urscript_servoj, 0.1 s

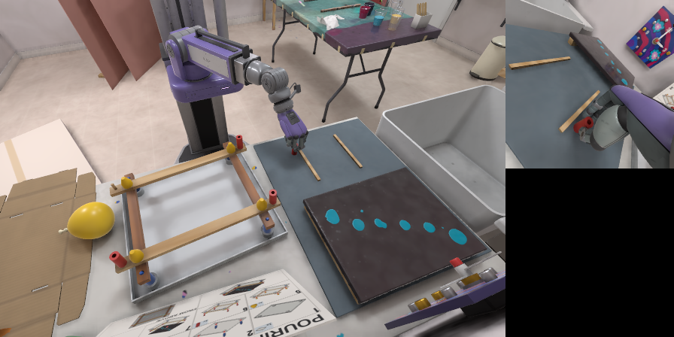R joints -23 94 31 -6 -57 10, 623 244 49, 0 0 -100, 97 25 0, 14, tips 15 32 122, 24 61 122, 6 61 123, -8 31 79, -18 32 70. Torso joints 513. Base. Camera 1147 -75 639, -62 19 -76, 32 95 -3
servoj([-0.4022, 1.6432, 0.031, -0.1003, -1.0032, 0.1726])
rq_move(216)
set_thumb([0.015, 0.032, 0.122])
set_index([0.024, 0.061, 0.122])
set_middle([0.006, 0.061, 0.123])
set_ring([-0.008, 0.031, 0.079])
set_little([-0.018, 0.032, 0.070])
set_torso([0.513])
set_base([0.000, 0.000, 0.0000])

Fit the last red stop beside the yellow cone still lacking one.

servoj([-0.4019, 1.6394, 0.031, -0.1006, -0.9992, 0.1729])
rq_move(255)
set_thumb([0.016, 0.043, 0.118])
set_index([0.023, 0.058, 0.122])
set_middle([0.006, 0.057, 0.121])
set_ring([-0.008, 0.030, 0.076])
set_little([-0.017, 0.032, 0.068])
